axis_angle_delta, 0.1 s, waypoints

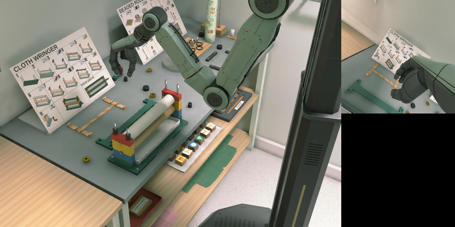R 585 -104 257, 2 9 -100, 95 -31 -1, 30, tips 19 32 149, 31 81 150, 8 80 150, -13 48 80. Base. Camera 112 1189 1119, 17 -77 -62, -98 -22 0

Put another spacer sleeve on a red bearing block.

position: 4.8 -13.5 -3.8; rotation: 0.01 -0.04 -1.00 21.1; gripper: 3.0; thumb: 0.0 0.0 0.0; index: 0.0 0.1 0.0; ring: 0.0 0.0 0.0
base: 0.0 0.0 0.0
